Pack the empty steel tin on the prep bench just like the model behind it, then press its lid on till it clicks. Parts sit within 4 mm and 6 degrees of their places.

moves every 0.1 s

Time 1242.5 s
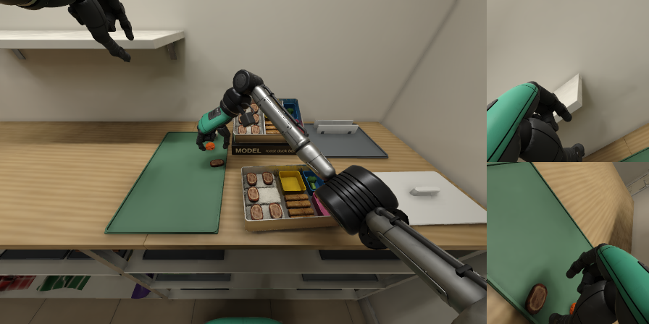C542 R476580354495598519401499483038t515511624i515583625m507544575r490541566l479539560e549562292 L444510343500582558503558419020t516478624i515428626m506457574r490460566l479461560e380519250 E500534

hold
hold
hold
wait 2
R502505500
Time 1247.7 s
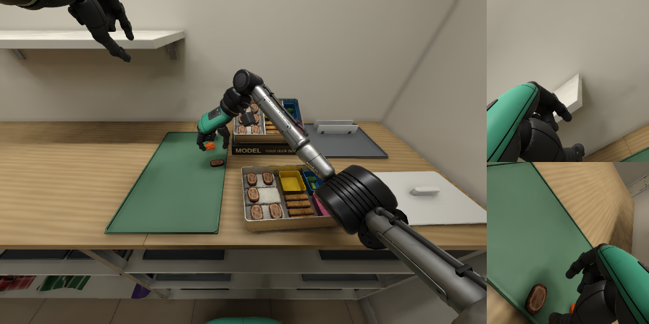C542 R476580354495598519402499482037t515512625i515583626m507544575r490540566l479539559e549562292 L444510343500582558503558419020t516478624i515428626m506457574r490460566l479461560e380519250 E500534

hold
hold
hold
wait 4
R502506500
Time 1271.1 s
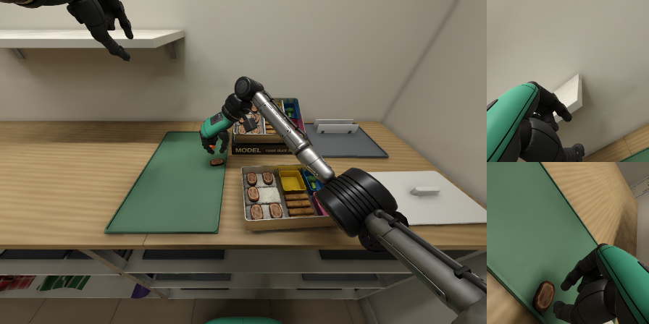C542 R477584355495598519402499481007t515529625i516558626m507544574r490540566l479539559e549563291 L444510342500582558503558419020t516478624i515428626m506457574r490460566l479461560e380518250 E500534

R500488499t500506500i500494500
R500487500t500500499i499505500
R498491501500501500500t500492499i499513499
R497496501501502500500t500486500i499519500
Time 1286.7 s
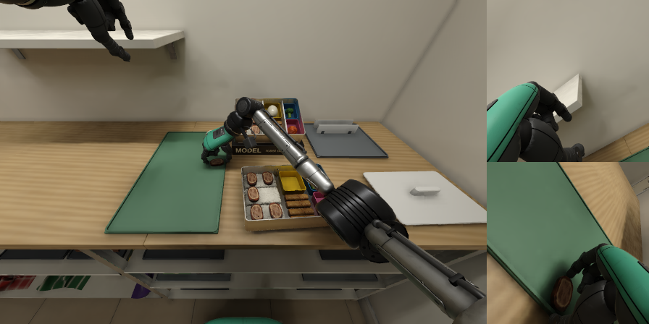C542 R477596355494598519402498482035t515512625i515581625m507543574r490540566l478539560e551568289 L444510342500582558503558419020t516478624i515428626m506457574r490460566l479461560e380519250 E500534

Rt500498500i500495500
Ri500495500
Ri500495500
Ri501495500
Ri501494500
Rt500502500i501497500m500500499l500500499
Rm500500498r500500499
Rt500503500r500501498l501500498
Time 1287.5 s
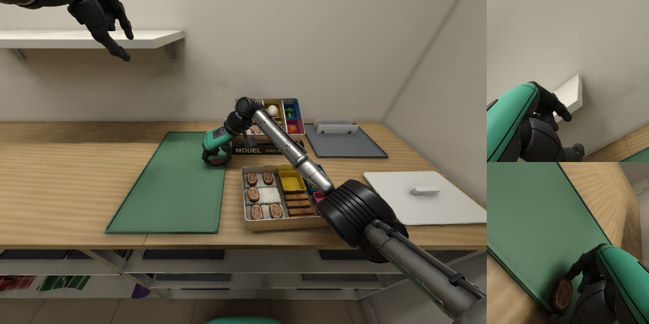C542 R477595355494598519402497482034t515512625i514578626m507543573r491540565l479539559e551568289 L444510342500582558503558419020t516478624i515428626m506457574r490460566l479461560e380519250 E500534

hold
Ri501496500m500500499
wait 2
R501495500
R500488500500500499500
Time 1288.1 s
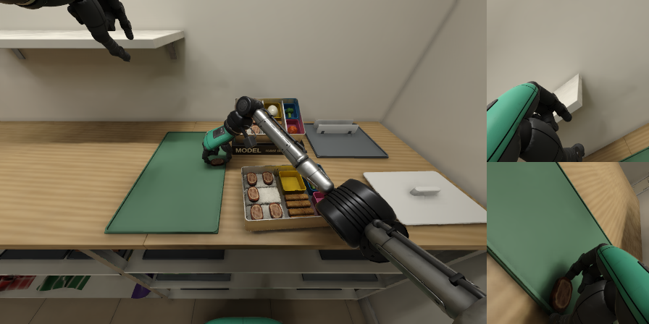C542 R477594355494598519402498482033t515513625i515578626m507543572r491541564l479539558e551568289 L444510342500582558503558419020t516478624i515428626m506457574r490460566l479461560e380519250 E500534

R500478500500500499500
R500472500500500499500t500502499i500496499
R500475500500500499500i500497499
Rt500503500i500498500
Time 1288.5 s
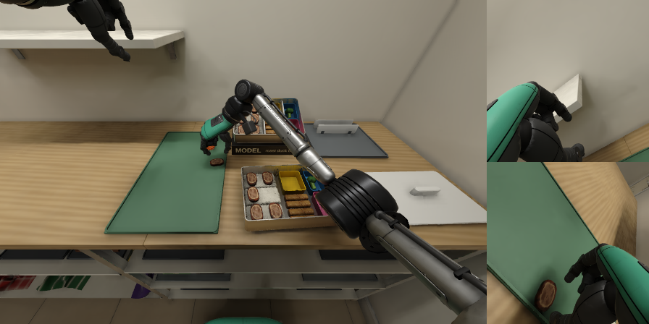C542 R477585355496598519402499482028t515515624i515573625m507543572r491541564l479539558e550564291 L444510342500581558503558419020t516478624i515428626m506457574r490460566l479461560e380519250 E500534

Rt500503500i500498500m499500503r499499502l500500502
R500500500t500505500i500497500
Rt500505500i500496500m500500502
Rt500505500i500496500r500500501
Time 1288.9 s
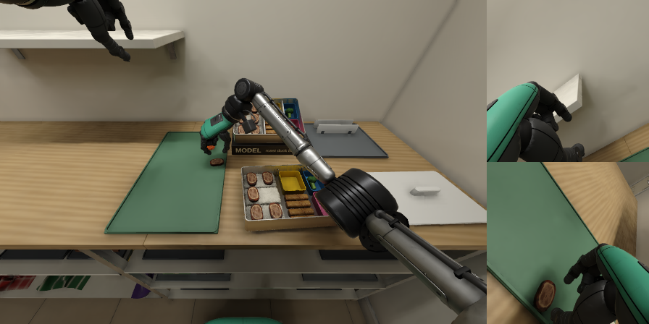C542 R477585355496598519402499482022t515520624i515570625m506543574r490540566l479539560e550563291 L444510342500582558503558419020t516478624i515428626m506457574r490460566l479461560e380519250 E500534

Rt500504500i500496500
Rt500504500i500496500
Rt500504500i500496500
Rt500504500i500496500
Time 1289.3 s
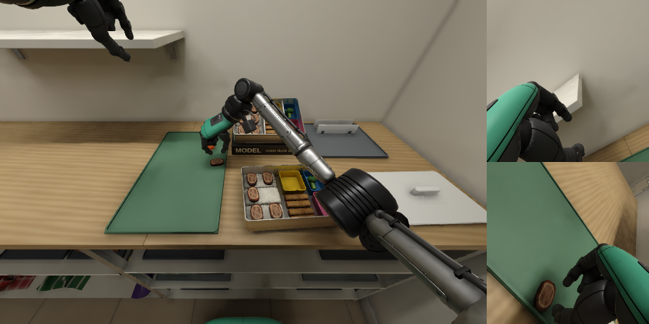C542 R477585355496598519402499482015t515525624i516565625m507543574r490540566l479539560e550563291 L444510342500582558503558419020t516478624i515428626m506457574r490460566l479461560e380519250 E500534

R500496500t500504500i500496500
R500492500t500504500i500496500
R500488500t500504500i500496500
R500487499t499499500i499505500
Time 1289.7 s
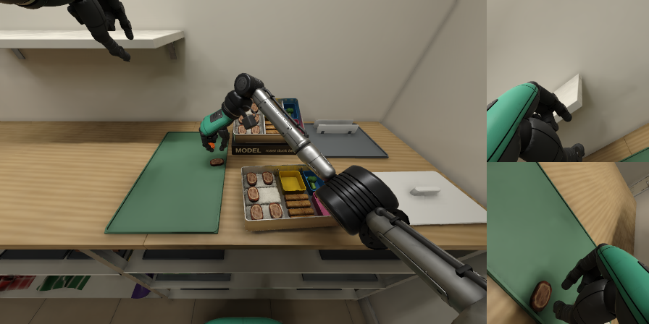C542 R477582355496598519402499482008t515529624i516561625m507543574r490540566l479539560e550562292 L444510342500582558503558419020t516478624i515428626m506457574r490460566l479461560e380519250 E500534

R499490499t499492500i499512500
R497495500t500486500i500517500
Rt500483500i500518500
Rt500486500i500513500
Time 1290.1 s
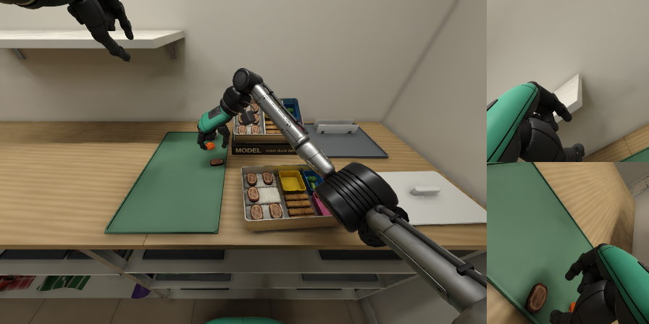C542 R476580355496598519402499482033t515514624i515580625m507543574r490540566l479539560e549561292 L444510342500582558503558419020t516478624i515428626m506457574r490460566l479461560e380519250 E500534

Ri500508500
hold
hold
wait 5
R501506500500500501500
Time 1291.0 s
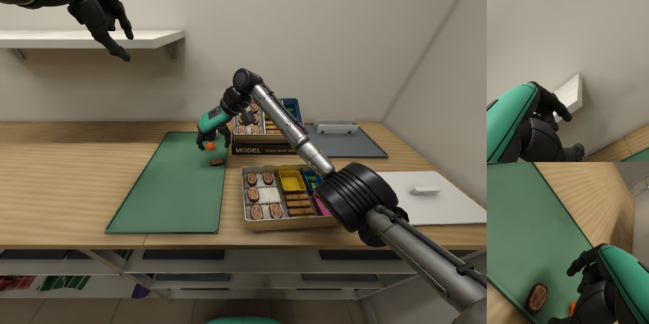C542 R476580355496598519402499482042t515508624i515585625m506543574r490540566l479539560e549561292 L444510342500582558503558419020t516478624i515428626m506457574r490460566l479461560e380519250 E500534

R503513500500500502500
R503520499
R502523499
R500525500
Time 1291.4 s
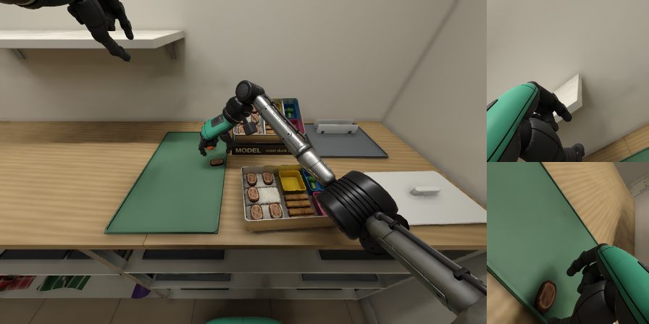C542 R477587355494598519402498482042t515508624i515585625m506543574r490540566l479539560e550565290 L444510342500582558503558419020t516478624i515428626m506457574r490460566l479461560e380519250 E500534

R500524500
R500519500
R500513500
R500506500
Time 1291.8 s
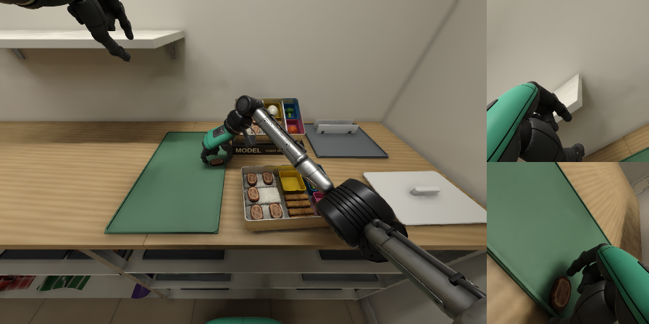C542 R477595355494598519402498482042t515508624i515585625m506543574r490540566l479539560e550568289 L444510342500582558503558419020t516478624i515428626m506457574r490460566l479461560e380519250 E500534

hold
hold
Rt501505500i500495500
hold
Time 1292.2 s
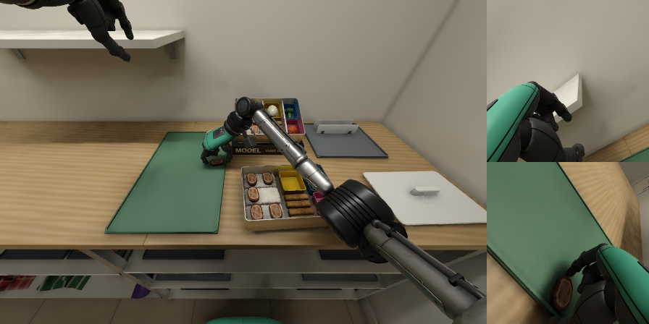C542 R477596355494598519402497482039t515510624i515584625m506543574r490540566l479539560e550568289 L444510342500582558503558419020t516478624i515428626m506457574r490460566l479461560e380519250 E500534

Rt500505500
Rt500504500i500495500
Ri500495500
Rt500498500i500495500
Ri500495500
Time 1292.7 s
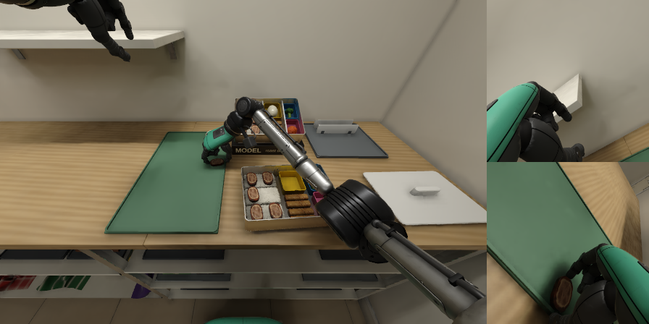C542 R477596355494598519402497482034t515513624i515580626m506543574r490540566l479539560e550568289 L444510342500582558503558419020t516478624i515428626m506457574r490460566l479461560e380519250 E500534

Ri501495500
Ri501495500
Ri501494500
Ri500494500
Rt500503500i500497500
Rm500500499r500500499l500500499
R501501500m500500498r500500498l500500498
Rt500503500i501496499
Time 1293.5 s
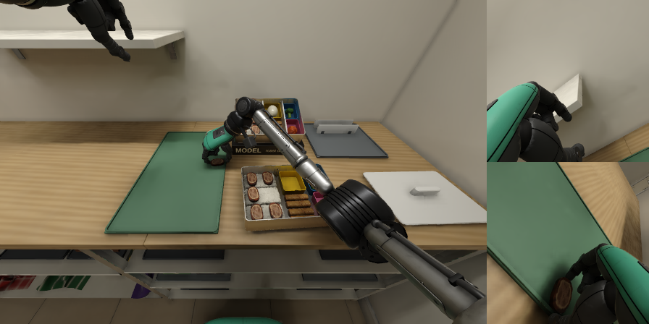C542 R477595355494598519402497482033t515512624i514578626m507543573r490540565l479539559e550568289 L444510342500582558503558419020t516478624i515428626m506457574r490460566l479461560e380519250 E500534

Rm500500498
Rr500501499
hold
hold
R500495500
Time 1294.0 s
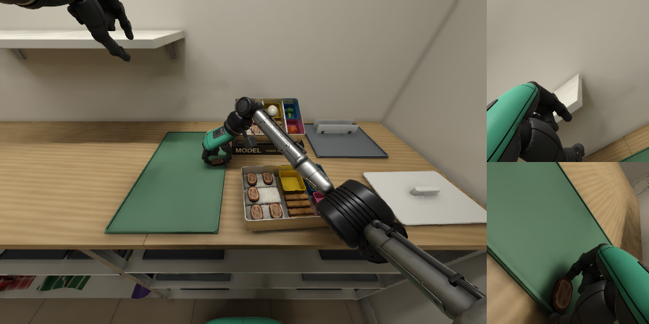C542 R477596355494598519402497482033t515513624i515577625m507543571r490541564l479539558e550568289 L444510342500582558503558419020t516478624i515428626m506457574r490460566l479461560e380519250 E500534

R500487500
R500478500
R500472500500500499500t500501500i500497500
R500475499t500501500i500498500
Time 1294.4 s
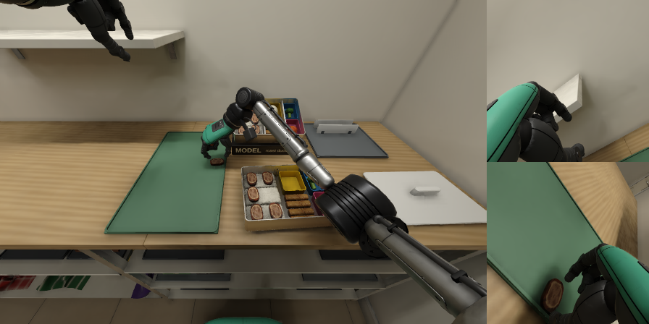C542 R477588355494598519402498482029t515515624i515574625m507543571r490541564l479539558e550565290 L444510342500582558503558419020t516478624i515428626m506457574r490460566l479461560e380519250 E500534

R500486499500500499500t500502500
R500497500t500503500i500498500m500500503r500499503l500500502
Rt500505500i500496500
Rt500505500
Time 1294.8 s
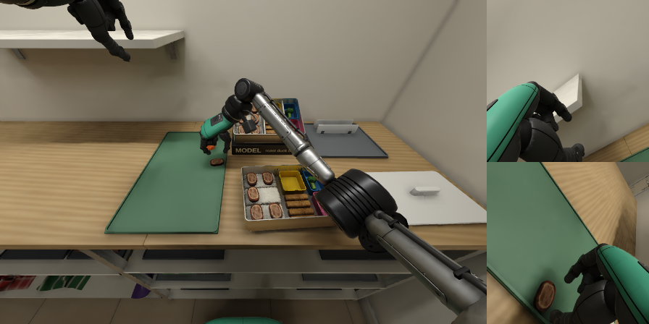C542 R477585355495598519402499482025t515518625i515571625m507543574r490540566l478539559e550564291 L444510342500582558503558419020t516478624i515428626m506457574r490460566l479461560e380519250 E500534

Rt500505500i500496500
Rt500505500i500497500
Rt500505500i500497500
Rt500505500i500497500
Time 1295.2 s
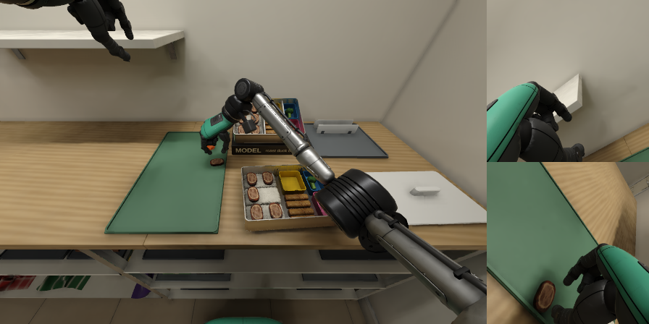C542 R477585355495598519402499482017t516524625i516567625m507543574r490540566l478539560e550564291 L444510342500582558503558419020t516478624i515428626m506457574r490460566l479461560e380519250 E500534

Rt500505500i500496500
R500498500t500505500
R500495500t500505500i500496500
R500491500t499505500i500496500
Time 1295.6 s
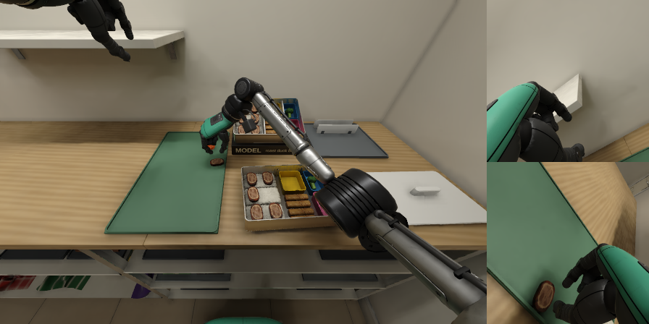C542 R477584355495598519402499482009t516530625i516563625m507543574r490540566l478539560e549563291 L444510342500582558503558419020t516478624i515428626m506457574r490460566l479461560e380519250 E500534

R500487499t499505500i500496500
R500487499t499494500i499506500
R498492500t500487500i499513500
R497497501t500482500i499518500e500494502
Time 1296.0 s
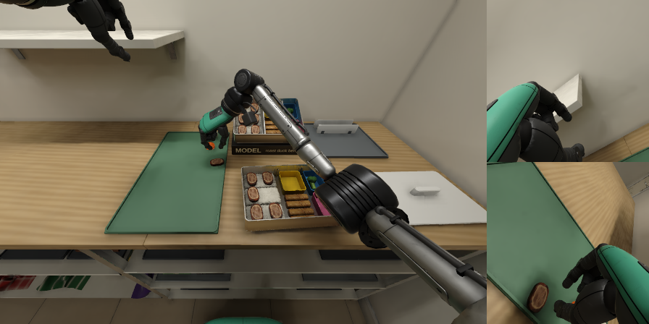C542 R477580355495598519402499482013t515527625i515566625m507543574r490540566l478539560e549561292 L444510342500582558503558419020t516478624i515428626m506457574r490460566l479461560e380519250 E500534

Rt500481500i500519500
hold
hold
hold
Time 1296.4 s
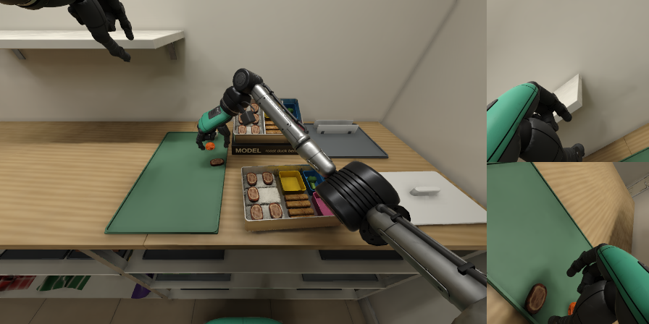C542 R476580355495598519402499482040t515509625i515585625m507543574r490540566l478539560e549560292 L444510343500582558503558419020t516478624i515428626m506457574r490460566l479461560e380519250 E500534

hold
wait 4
R500501500
R502506499500499500500
R504513499500499501500
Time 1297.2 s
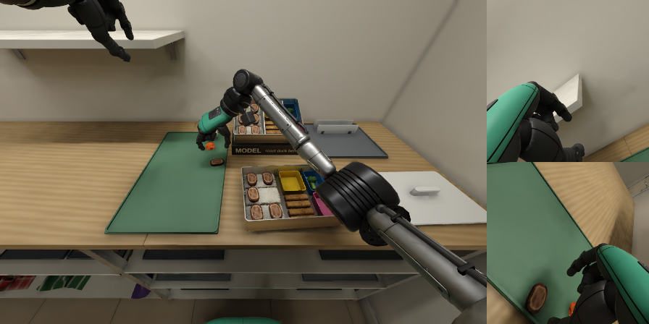C542 R476581355495598519402499481041t515508625i515585625m507543574r490540566l478539560e549561292 L444510343500582558503558419020t516478624i515428626m506457574r490460566l479461560e380519250 E500534

R504519499
R502522500
R500524500
R499524500
